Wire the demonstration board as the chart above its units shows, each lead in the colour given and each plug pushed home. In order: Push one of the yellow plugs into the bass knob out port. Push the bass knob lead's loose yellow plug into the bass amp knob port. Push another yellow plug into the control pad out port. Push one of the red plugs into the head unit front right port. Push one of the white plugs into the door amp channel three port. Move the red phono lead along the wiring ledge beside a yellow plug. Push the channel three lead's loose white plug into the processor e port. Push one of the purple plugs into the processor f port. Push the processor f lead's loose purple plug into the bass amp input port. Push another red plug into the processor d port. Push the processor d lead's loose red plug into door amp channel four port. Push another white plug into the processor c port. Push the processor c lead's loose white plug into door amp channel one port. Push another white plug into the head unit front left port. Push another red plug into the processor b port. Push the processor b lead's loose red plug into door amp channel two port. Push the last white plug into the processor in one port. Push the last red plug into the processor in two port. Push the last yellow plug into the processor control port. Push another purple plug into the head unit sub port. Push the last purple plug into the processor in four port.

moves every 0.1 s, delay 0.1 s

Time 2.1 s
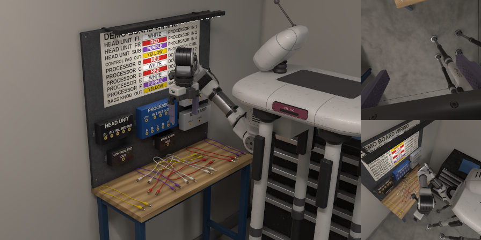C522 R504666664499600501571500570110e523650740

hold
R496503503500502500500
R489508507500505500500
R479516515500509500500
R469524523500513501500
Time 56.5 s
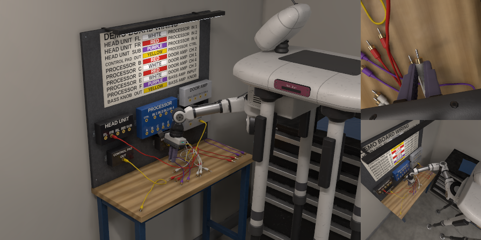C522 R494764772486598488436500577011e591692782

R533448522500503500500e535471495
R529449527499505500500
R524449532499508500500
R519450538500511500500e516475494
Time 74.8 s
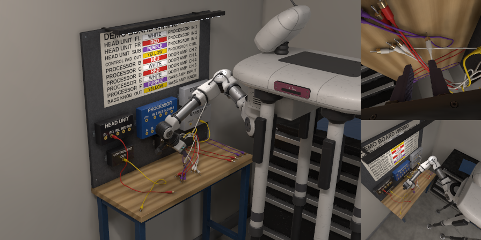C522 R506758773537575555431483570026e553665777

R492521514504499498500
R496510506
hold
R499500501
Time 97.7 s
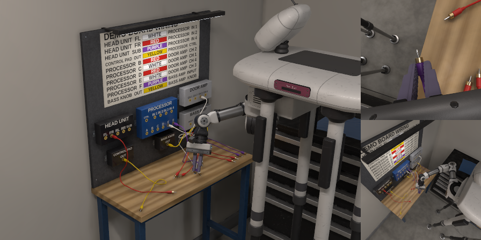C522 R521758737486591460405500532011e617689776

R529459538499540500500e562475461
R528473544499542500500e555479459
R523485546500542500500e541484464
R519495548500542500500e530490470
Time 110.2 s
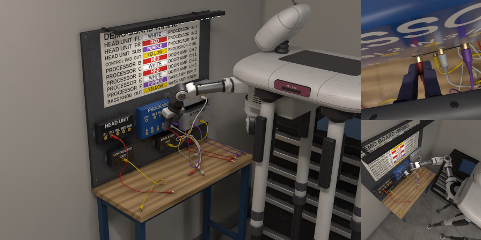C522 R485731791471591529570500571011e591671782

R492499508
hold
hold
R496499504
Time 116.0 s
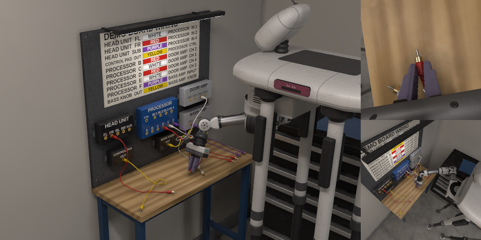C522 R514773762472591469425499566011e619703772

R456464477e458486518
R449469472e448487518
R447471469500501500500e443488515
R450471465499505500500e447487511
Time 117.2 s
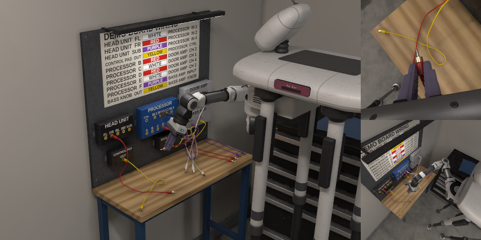C522 R492726733456589490476499597011e601679781

R549480547499520500500
R548482549500519500500
R548483550500518500500e563499467
R547485551500518501500e556500464
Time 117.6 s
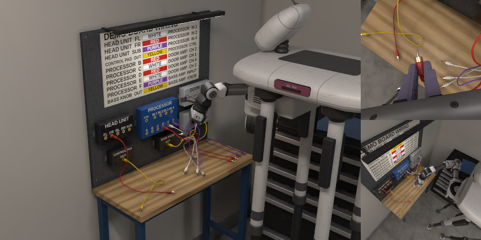C522 R509719750454589501501500600011e623678774

R546485553500518501500e549502464
R544486553500518501500e539503467
R543488553500518500500e533501470
R542488555501518500500e524500475
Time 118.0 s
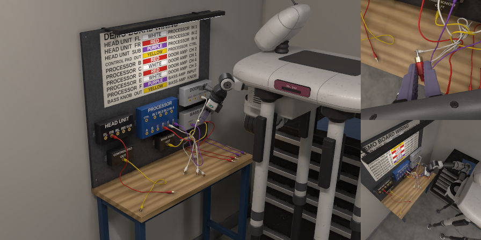C522 R528712771454588513527500596011e644679759

R541489556501518500500e519499479
R538491558501518501500e512498485
R533492560501517501500e504497494
R524494563501516500500e496496505
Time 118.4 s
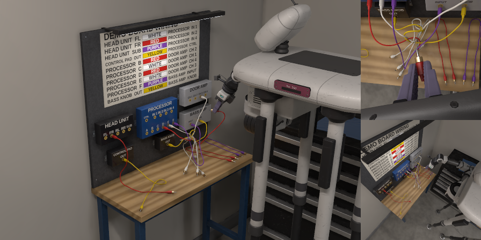C522 R548707798459587526554500584011e653678749

R513497566501514500500e486494516
R500500564501511500500e478495524
R488502558501508500500e471495529
R482504546501505500500e471497527
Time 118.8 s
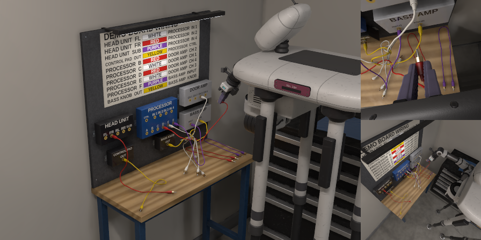C522 R553706822464587533567500574011e648677755

R482504531e477499520
R487503517e487501511
R493501507e494501505
Re499500501
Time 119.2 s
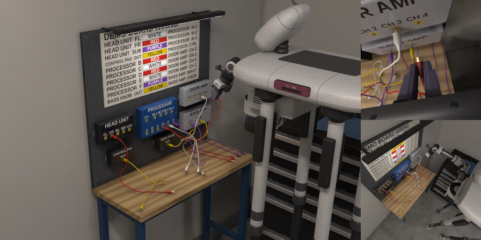C522 R546708837465587535570500571011e638676764

hold
hold
hold
R499500503
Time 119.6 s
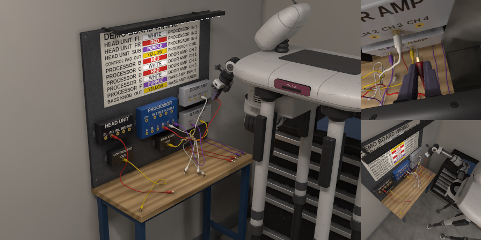C522 R546708837465587535570499571011e638676764

R498499506
R496499510500500501500
R494499513
R493500514501500501500
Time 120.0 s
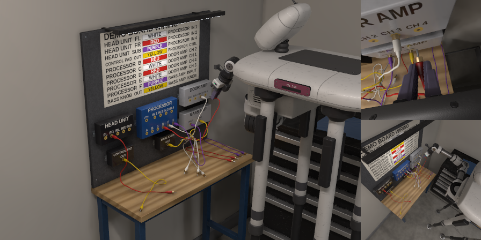C522 R545708840464587535570500571011e635677766

R492500512
R493500510
R492500508e493496504
R493500507501500501500
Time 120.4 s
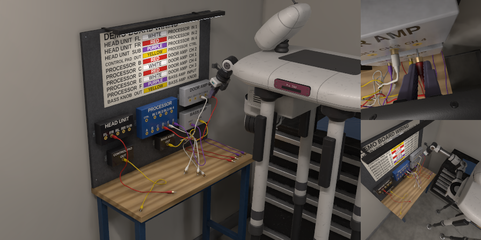C522 R542708844464586535570500571011e632677768

R493499507
R491499509
R489499512503501502500
R487500514
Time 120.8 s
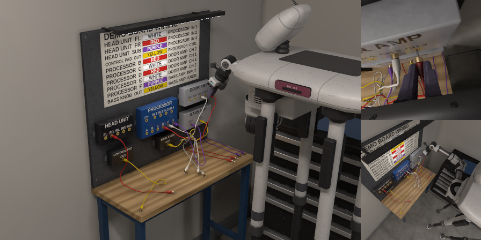C522 R541708845465588533570500572011e629676770

R486500515
R486501514
hold
hold
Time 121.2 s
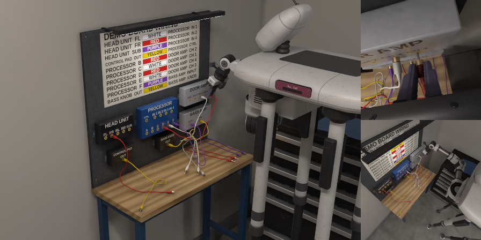C522 R540707846465587534570500571012e628676771

hold
R494503506
R500503501
R502503499503500503500
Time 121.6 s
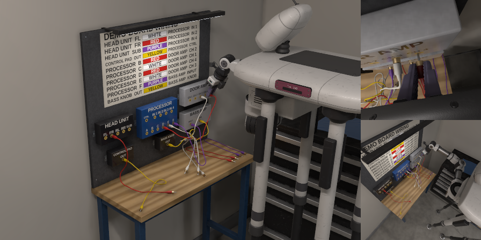C522 R540707846465587535570500571011e628676770

R503503497
R506500494
R508499492e509498494
R508501490501500501500e513500491
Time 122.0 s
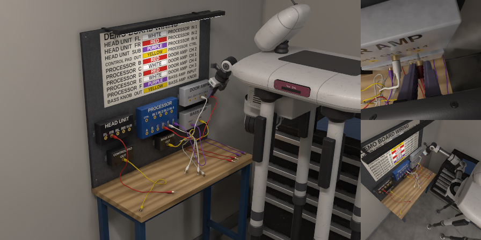C522 R541708845462585537570500571011e632678768

R507502488503500503500
R505503489504500504500
R503502491504500504500
R501502493503500504500
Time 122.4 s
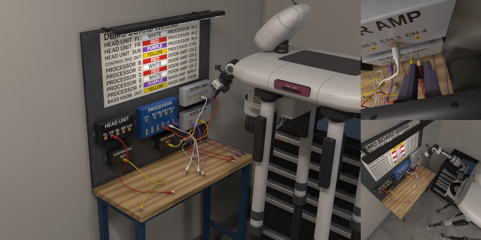C522 R544709841460582540570500571011e638680764

R500502495502500503500
hold
hold
hold
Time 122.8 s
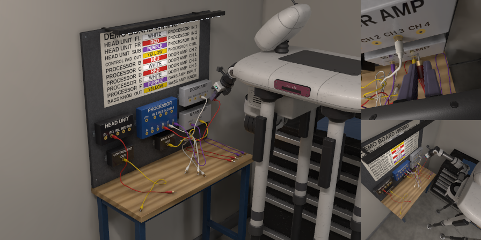C522 R544709838456579543570500571011e641683761

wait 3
R500499503
R499498506501500500500
R497497509
R496497511
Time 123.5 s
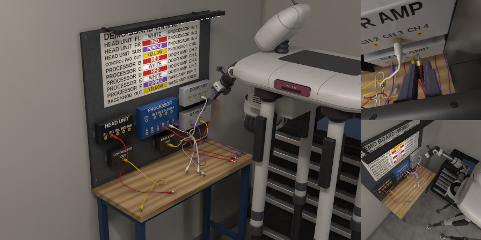C522 R544709840456579543570500571011e640683762

R495498512
R495499511
R494499509e494496505
R494499507
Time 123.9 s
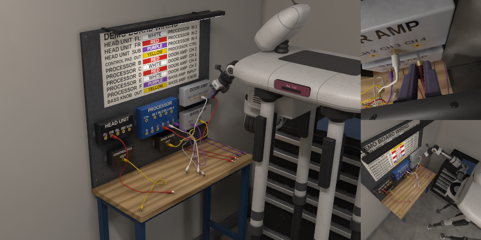C522 R542708845456579543570500571011e636682765

R495500505
R495500504
R496500504
R496499504
